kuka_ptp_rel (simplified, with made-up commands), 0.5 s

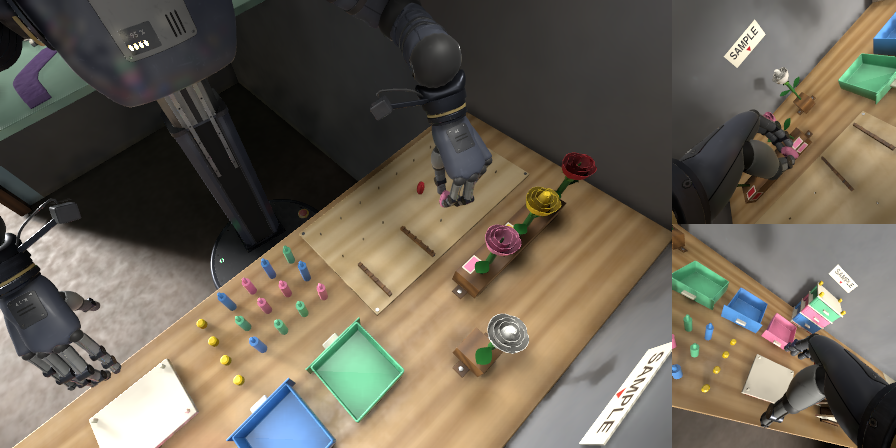R joints 43 82 -63 133 -141 59 -117, 430 -310 214, 0 0 -100, 100 0 0, 96, tips 15 -12 123, 21 106 124, 4 106 125, -13 107 122, -28 104 102. L joints 22 47 -20 113 39 -77 24, 533 291 207, 0 0 -100, -99 12 0, 10, tips 15 -35 124, 24 -60 125, 6 -59 126, -10 -42 56, -22 -42 51. Torso joints 820. Base. Camera 772 -32 742, -48 21 -85, 54 84 -10

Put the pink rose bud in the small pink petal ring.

L: PTP_REL {A1 11.90, A2 -2.15, A3 -0.79, A4 -15.75, A5 4.99, A6 0.15, A7 -9.71}
L: GRIP(0.0)
L: SET_thumb({thumb_x -0.4, thumb_y -3.9, thumb_z -2.1})
L: SET_index({index_x -0.6, index_y 1.7, index_z -0.2})
L: SET_middle({middle_x 0.3, middle_y 1.9, middle_z 0.1})
